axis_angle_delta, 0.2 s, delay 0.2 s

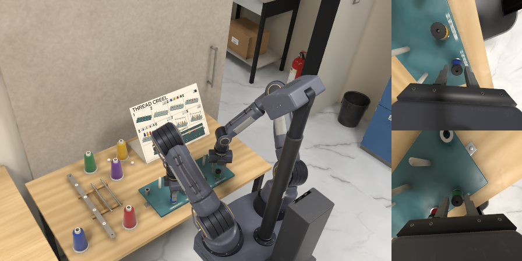R 404 -139 65, 0 0 -100, -59 -81 0, 37. L 403 131 66, 0 0 -100, -89 46 0, 37. Base. Camera -525 847 1436, 58 -51 -64, -62 -78 7

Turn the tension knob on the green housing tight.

right position: 0.0 0.0 0.0; gripper: 1.2
left position: 0.0 0.0 -0.1; gripper: 1.2
base: 0.0 0.0 0.0
